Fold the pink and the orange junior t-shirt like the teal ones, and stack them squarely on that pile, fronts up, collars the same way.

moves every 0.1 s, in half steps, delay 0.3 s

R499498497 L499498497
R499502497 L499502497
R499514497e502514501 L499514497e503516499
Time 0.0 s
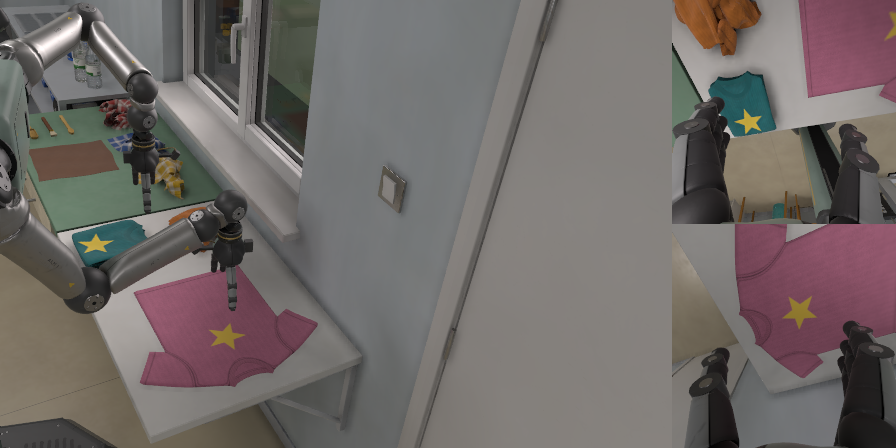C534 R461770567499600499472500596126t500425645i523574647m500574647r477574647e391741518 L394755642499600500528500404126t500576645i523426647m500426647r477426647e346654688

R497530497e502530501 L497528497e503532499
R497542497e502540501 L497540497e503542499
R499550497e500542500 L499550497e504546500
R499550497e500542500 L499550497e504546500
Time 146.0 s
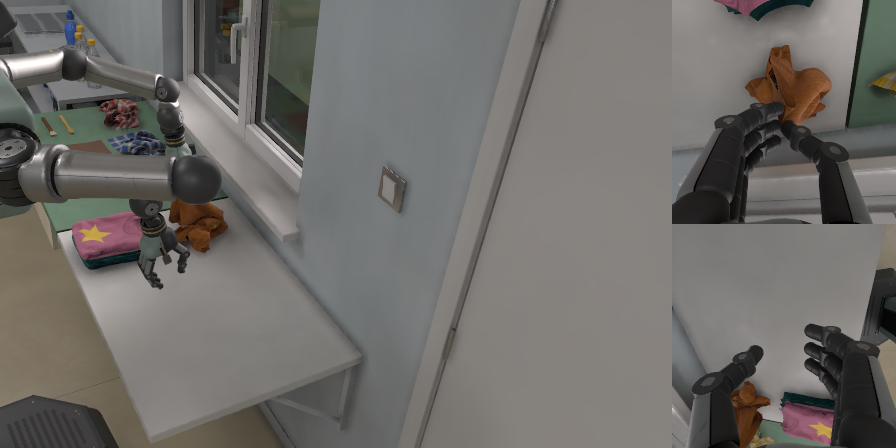C534 R422775580518598510416521450047t500466645i523532647m500531647r477532647e447668522 L412775693518598504476500597000t500505644i523491646m500490646r477491647e329690702

R500500487500504500500 L510454474509516493500
R502500488e499514478 L510452474509516493500
R502498488500502500500e498520470 L508452473508516495500
R503498486500504500500e497518473 L510452472509516493500e508464496
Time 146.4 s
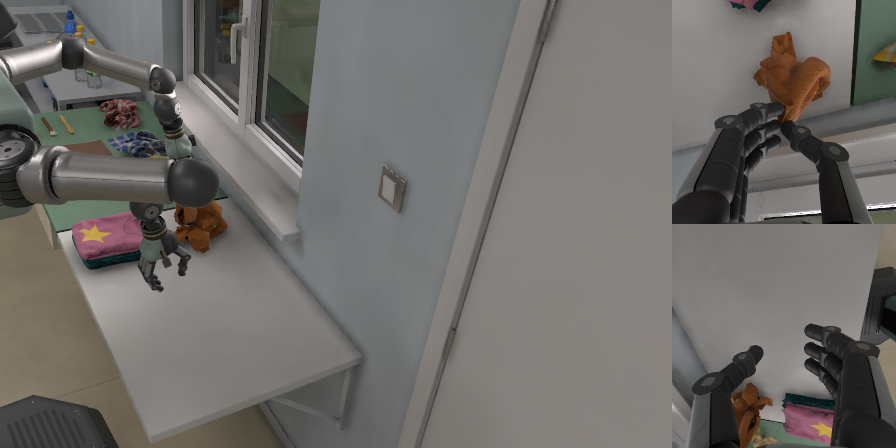C534 R423775577518598511415521452047t500466645i523532647m500531647r477532647e446668518 L415764688524597508487495599000t500505643i523491646m500490646r477491647e329682703

R501500485 L509454471509516493500e508460495
R500498487502502501500 L508454473509516493500e507462494
R501500492 L504474482506510496500
R499498497500502500500
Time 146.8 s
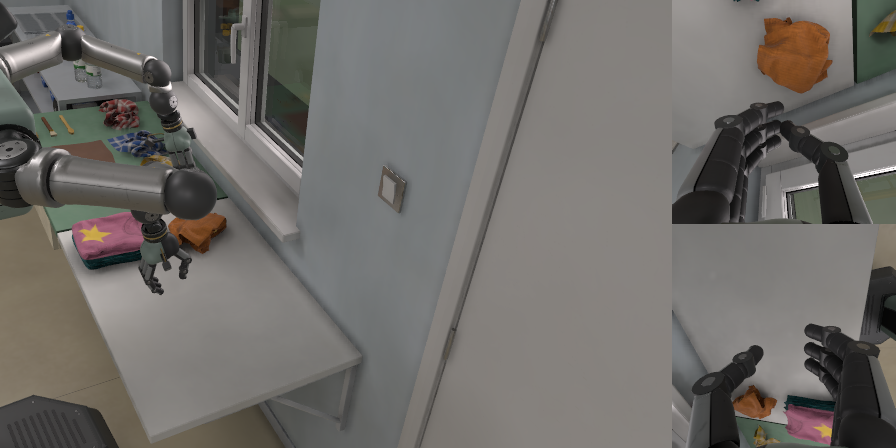C534 R424775575518598511413521454047t500466645i523532647m500531647r477532647e446671513 L418754682530595511498489599000t500504643i523491646m500491646r477491647e330675703

hold
hold
L496498500
hold
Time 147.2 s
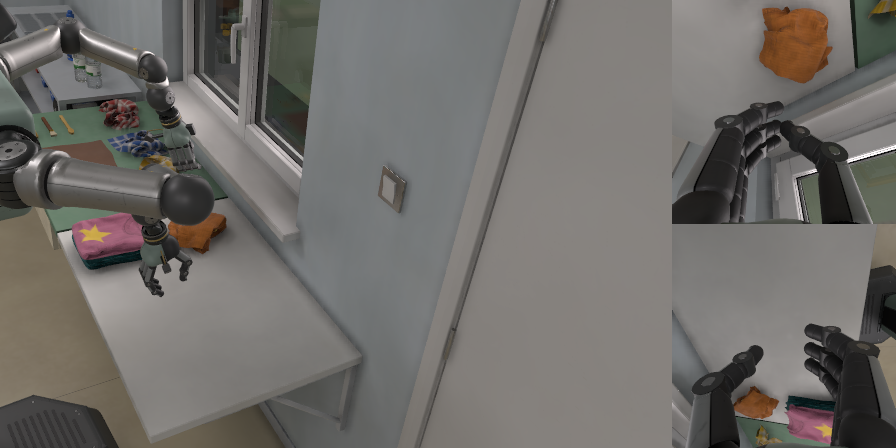C534 R424775573518598511413521456047t500466645i523532647m500531647r477532647e445671510 L419750679533593513504485599000t500504643i523491646m500491646r477491647e330670702

hold
hold
hold
hold
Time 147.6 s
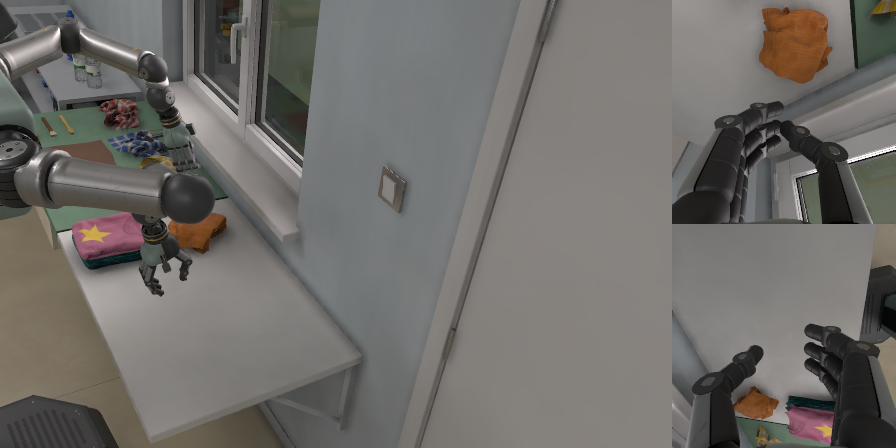C534 R424775573518598511413521456047t500466645i523532647m500531647r477532647e445671510 L419750680533593513504485599000t500504643i523491646m500491646r477491647e330670702

hold
Lm500507498
Lt500504502i500488504m500498501r500488504
Lt500526508i500465506m500476506r500458506
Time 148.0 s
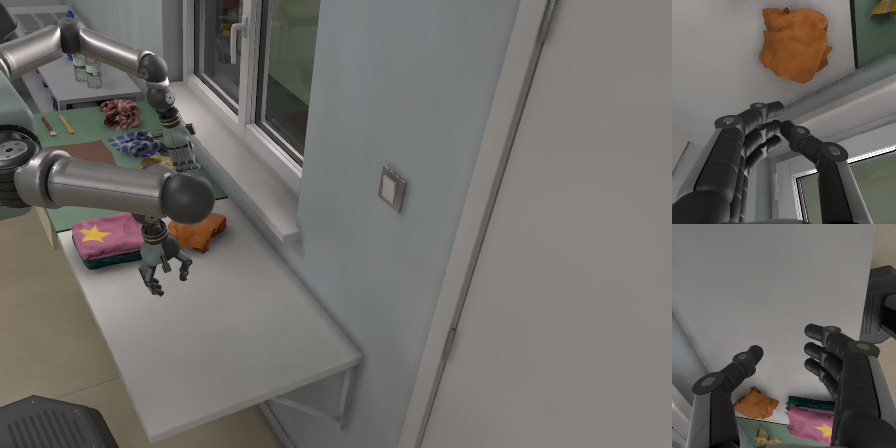C534 R424775573518598511413521455047t500466645i523532647m500531647r477532647e445671510 L419750680533593513504485599000t500504643i523491646m500491646r477491647e330670702

Lt500547509i500427495m500455505r500433498
Lt500564502i500423483m500440500r500427485
Lt500552496i500440478m500453495
Lm500473494r500472486
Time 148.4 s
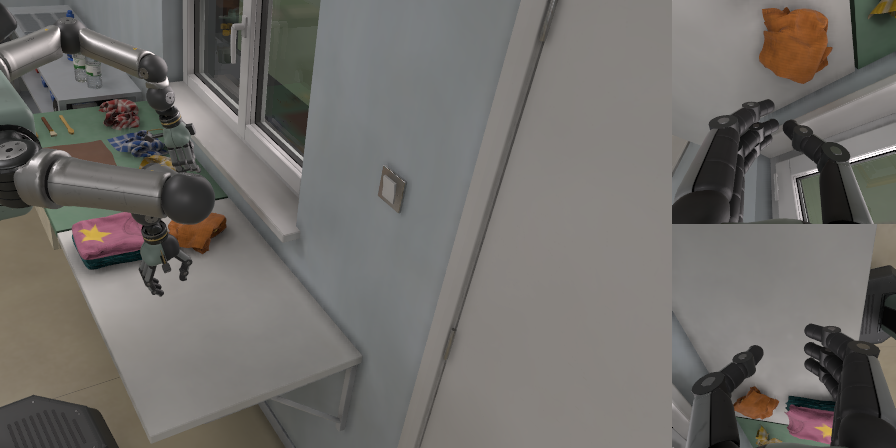C534 R424775573518598511413521455047t500466645i523532647m500531647r477532647e445671510 L419750680533593513504485599016t500513647i523472652m500480650r477469653e330670702

Lt500520493i500486490r500487491
Lt500511496i500494495r500489491
Lt500506498r500495495
Lt500499500m500501500r500493494
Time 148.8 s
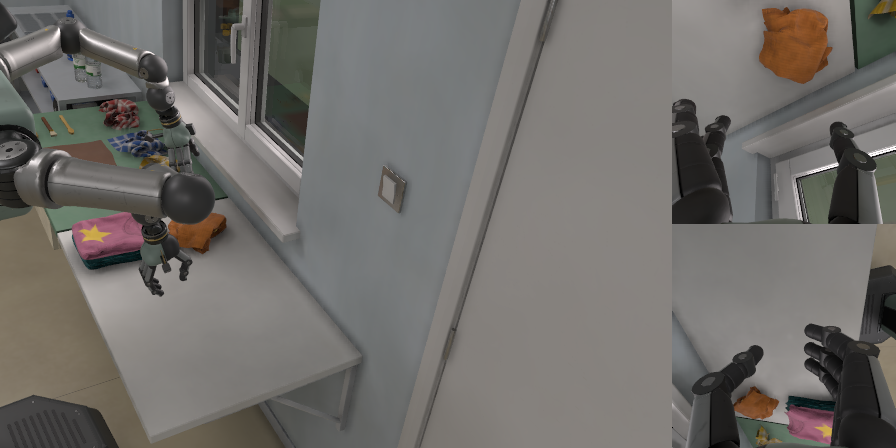C534 R424775573518598511413521455047t500466645i523532647m500531647r477532647e445671510 L419750680533593513504485599123t500568647i523402633m500428647r477406637e330670702

L496506499497496501500t500491500m500505500
L494518498497492503500t500488500m500508500
L491530497494488504500t500489500m500510500
L488540498493486506500t500491499m500510499
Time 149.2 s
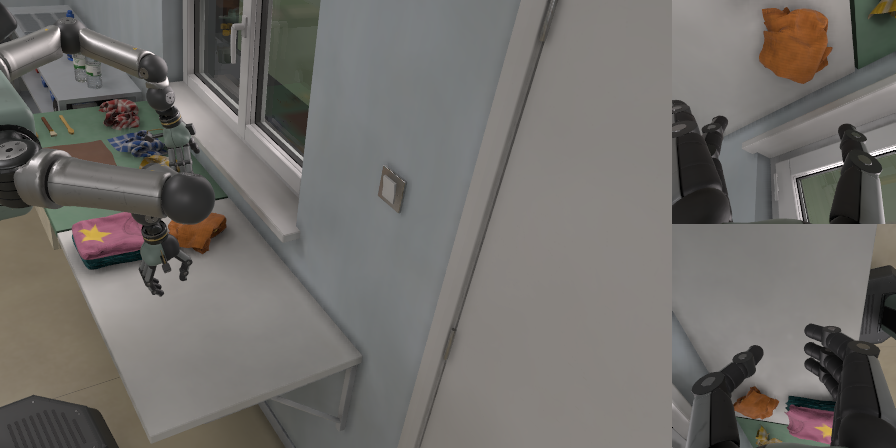C534 R424775573518598511413521455047t500466645i523532647m500531647r477532647e445671510 L419750680533594513504486599126t500574645i523399630m500427647r477402633e330670702

L486554497490480509500t500493500m500511500
L484562496488476510500t500494500m500511500
L482568496488476510500t500495500m500511500
L482568496490478509500t500494500m500511500
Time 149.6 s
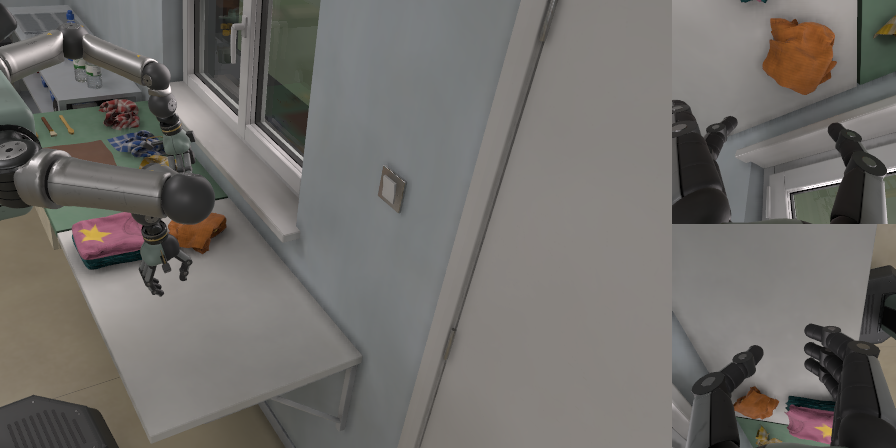C534 R424775573518598511413521455047t500466645i523532647m500531647r477532647e445671510 L418756679529595511496489599107t500562645i523399631m500437647r477399630e332673701

L482568496492478510500t500494500m500511500
L482566498492478510500t500493500m500511500
L481568495492480510500t500492500m500512500e513536488
L481568495495482509500t500491500m500512500e516532487
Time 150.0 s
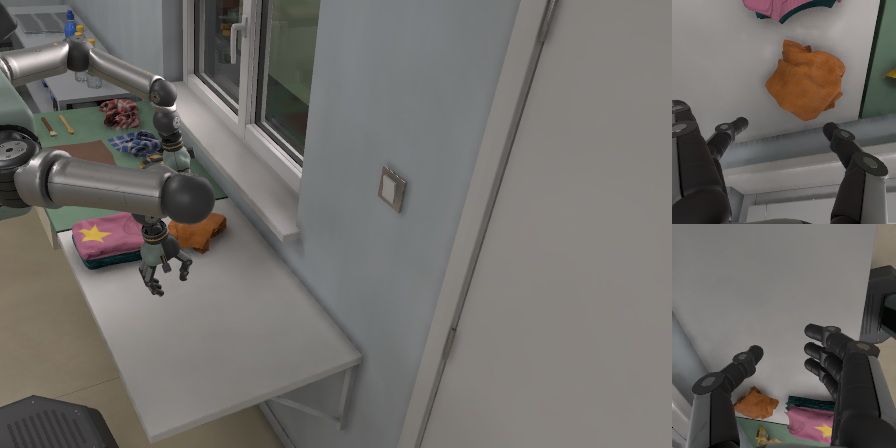C534 R424775573518598511413521455047t500466645i523532647m500531647r477532647e445671510 L414773678519598507477497597086t500555645i523399631m500452647r477398630e335682700

L482566498495482509500t500491500m500512500
L480568497495484509500t500491500m500512500
L481568495495484509500t500492500m500505500
L481566495495486509500t500492500m500505500
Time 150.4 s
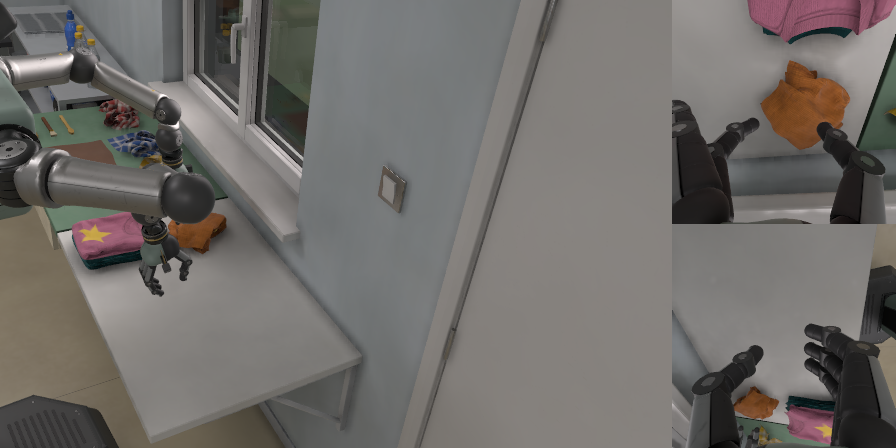C534 R424775573518598511413521455047t500466645i523532647m500531647r477532647e445671510 L410788678510599504463500593065t500547646i523399631m500465647r477398630e338689698

L482558496497488508500t500490500
L484548498498490506500t500489500
L488534498499494504500t500497499m500505499r500499499
L488526498499496502500t500490497i500501500m500516495r500501501
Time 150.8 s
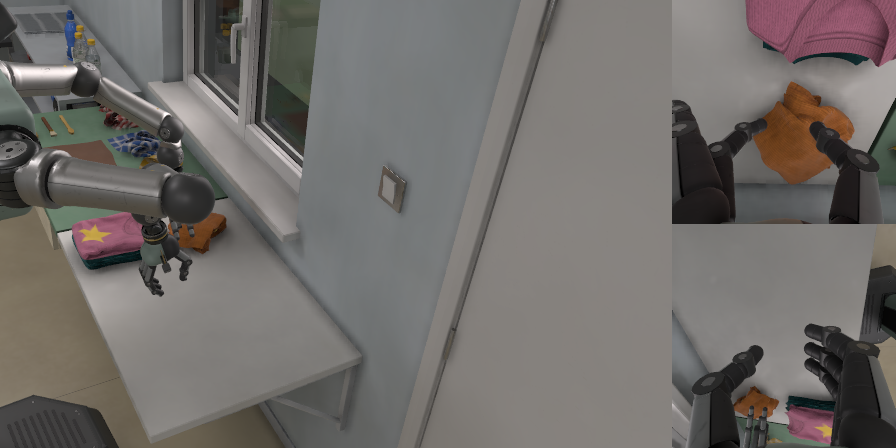C534 R424775573518598511413521455047t500466645i523532647m500531647r477532647e445671510 L406803677503600501453500588048t500539646i523399631m500473647r477398630e340698694

L494512498t500497500i500499498m500499500r500499499
Lt500498500m500498500
Lt500498501m500491502
Li500496496r500498498
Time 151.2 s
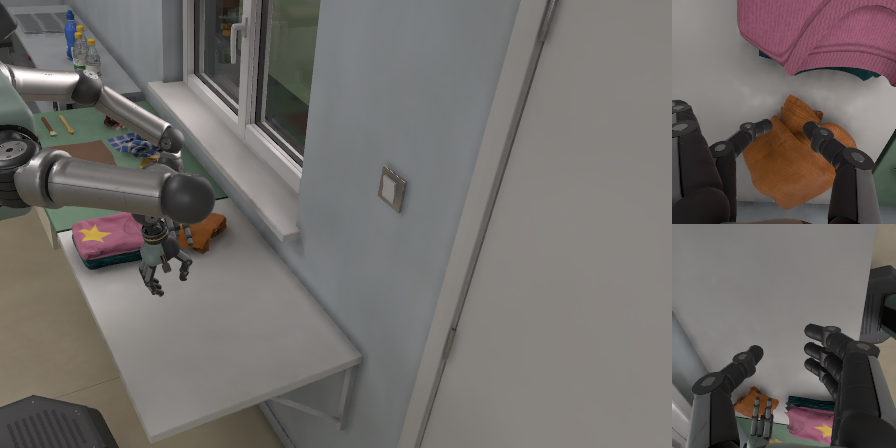C534 R424775573518598511413521455047t500466645i523532647m500531647r477532647e445671510 L404810676500600500449500586030t500530644i523400632m500482645r477399631e341703692

L497498501
hold
hold
Li500496496
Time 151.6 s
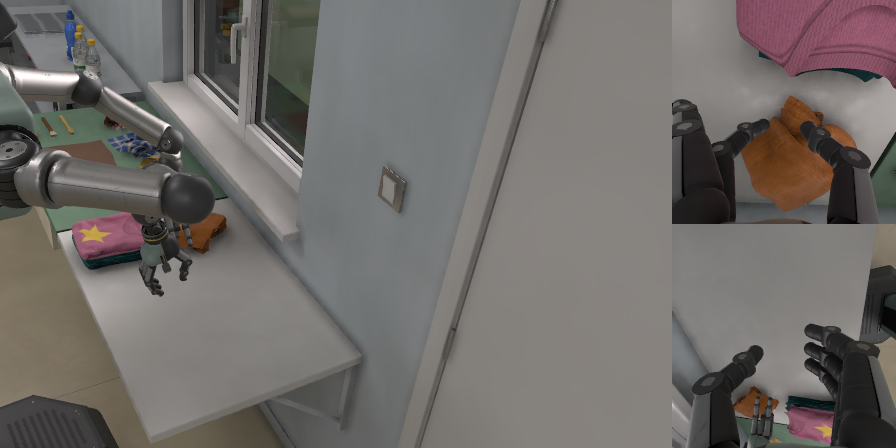C534 R424775573518598511413521455047t500466645i523532647m500531647r477532647e445671510 L404810676500600501449500586035t500528645i523402633m500475646r477399631e341703692

hold
hold
hold
Li500496496
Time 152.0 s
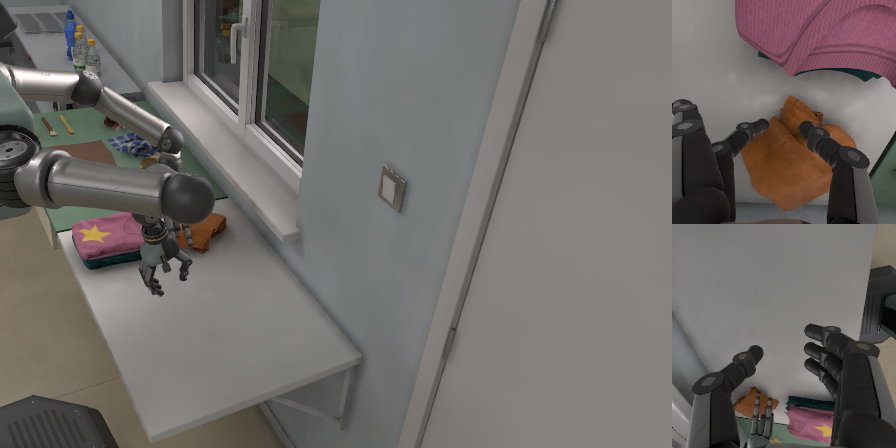C534 R424775573518598511413521455047t500466645i523532647m500531647r477532647e445671510 L404810676500600501449500586035t500527645i523402633m500475646r477399631e341703692

hold
hold
L496500500500502500500t500499500i500495495m500501500r500498498
L494504504500506500500t500496499i500496496m500506499r500499499
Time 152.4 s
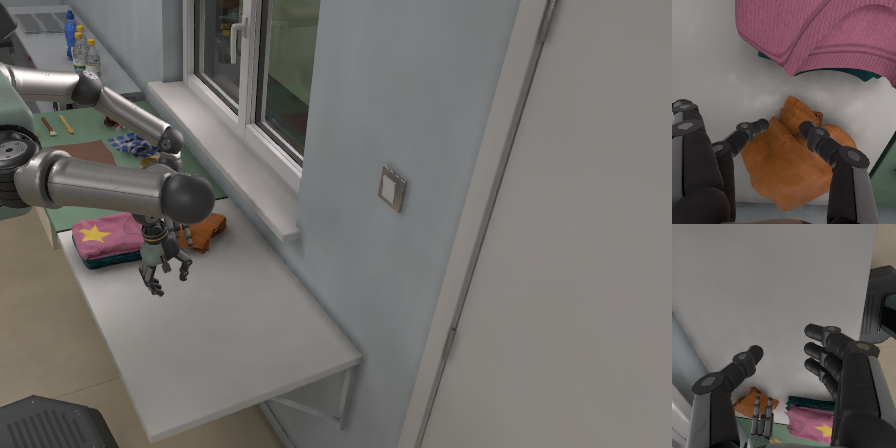C534 R424775573518598511413521455047t500466645i523532647m500531647r477532647e445671510 L404810676500600501449500586035t500527645i523402634m500475646r477399631e341703692

L492508505498512499500t500499500i500495495m500501500r500498498
L491510507498518499500t500498500m500502500
L490512511500524500500t500501500m500498501r500496497
L487514512500530500500
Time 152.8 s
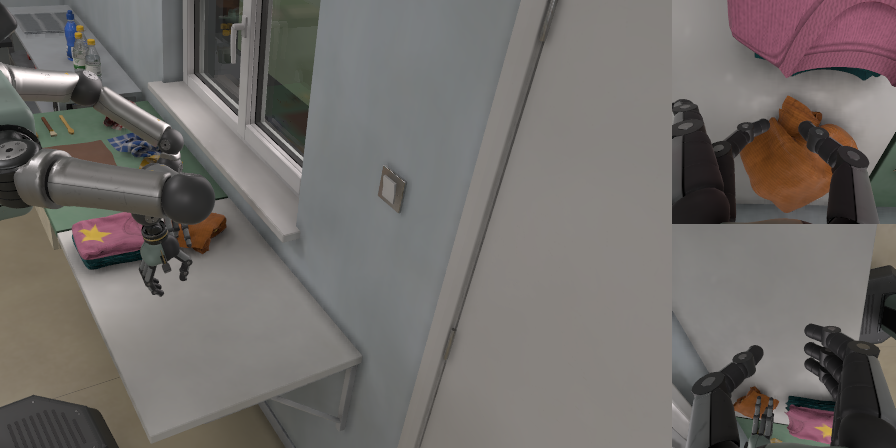C534 R424775573518598511413521455047t500466645i523532647m500531647r477532647e445671510 L404811677500600500451500587031t500526645i523403634m500477646r477400632e341703692

L487520512500530500500
L490526511500526500500r500499499
L493530508500518500500
L496528505500510500500
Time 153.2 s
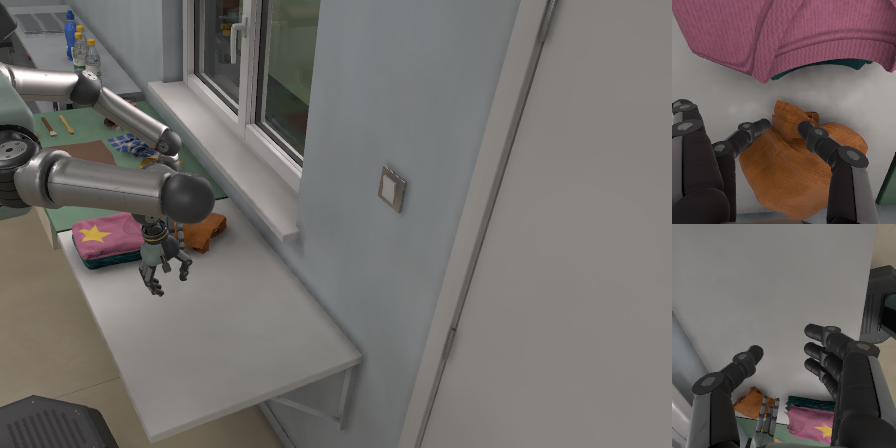C534 R424775573518598511413521455047t500466645i523532647m500531647r477532647e445671510 L402814679500600500469501595032t500526645i523402633m500476647r477398629e339704693

L497526501
L496520500t500499500
L496512499
L496508499498500499500
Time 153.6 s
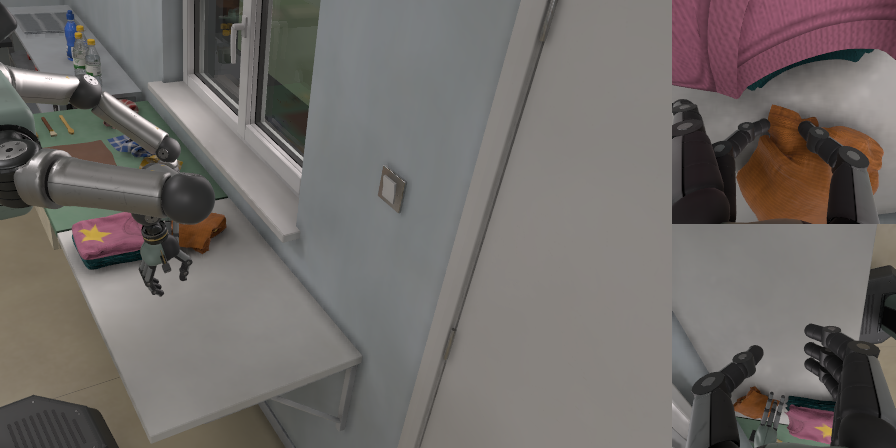C534 R424775573518598511413521455047t500466645i523532647m500531647r477532647e445671510 L401821681500600499481501598032t500526645i523402633m500476647r477397629e340706691

L496506499t500501501
L496504499
Lt500501502
hold
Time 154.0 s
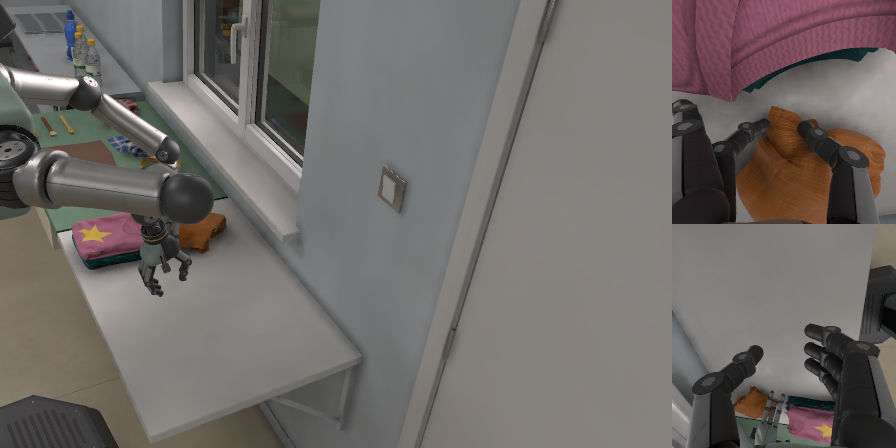C534 R424775573518598511413521455047t500466645i523532647m500531647r477532647e445671510 L401821681500600500481500598031t500525644i523402633m500476647r477397629e340707691

L496502499
Lt500502501
hold
hold
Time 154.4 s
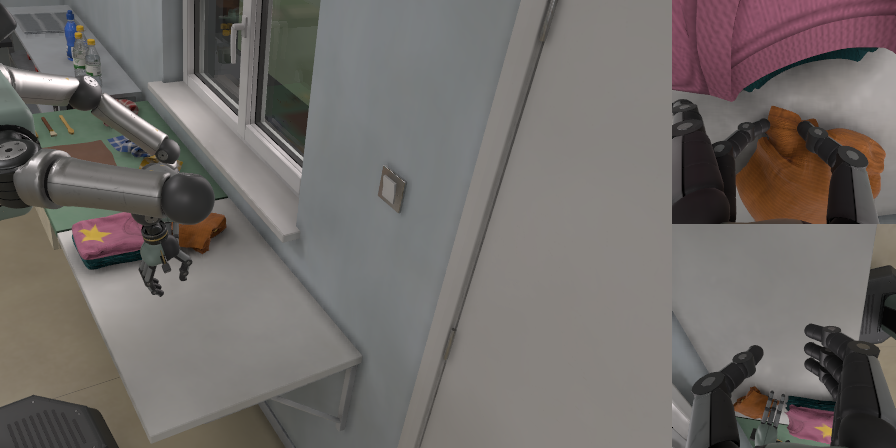C534 R424775573518598511413521455047t500466645i523532647m500531647r477532647e445671510 L401821681500600500481500598031t500525645i523402633m500476647r477397629e340707691

L496504499500500500500
L496504499506500502500
L496504499508500503500
hold
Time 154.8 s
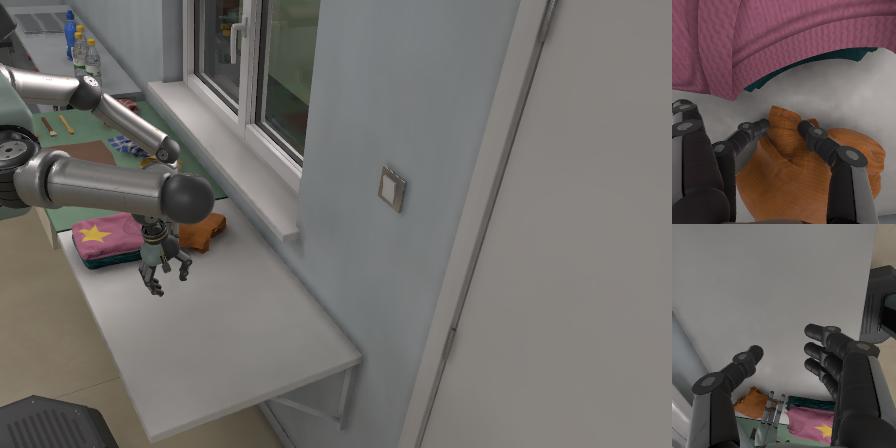C534 R424775573518598511413521455047t500466645i523532647m500531647r477532647e445671510 L401821681500600500481500598032t500525645i523402633m500476647r477397629e340707691

hold
hold
Lt500497500m500504500
L496504499502500501500t500495500m500506500
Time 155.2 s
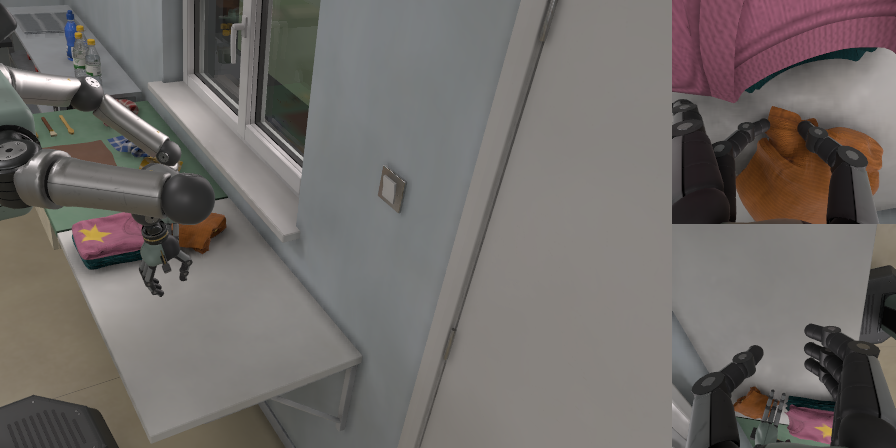C534 R424775573518598511413521456047t500466645i523532647m500531647r477532647e445671510 L401821681499600504481496598032t500525645i523402633m500476647r477397629e342707690

L496504499504498501500t500495500
Lt500495500m500506500
L496504499500500500500t500495500m500506500
Lt500495500m500506500
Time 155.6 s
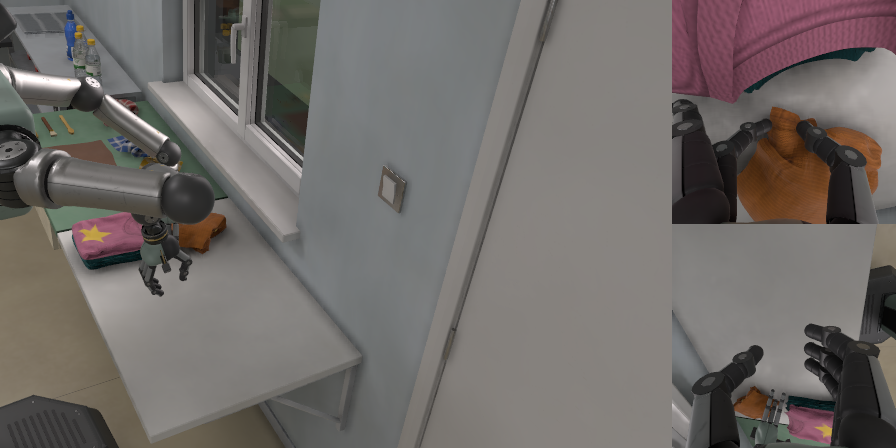C534 R424775573518598511413521455047t500466645i523532647m500531647r477532647e445671510 L401821681499600505481494598026t500523645i523402633m500479647r477397629e342707690

L496504499t500495500m500506500
Lt500495500m500506500
Lt500495500m500506500
L497506497t500501500m500506500
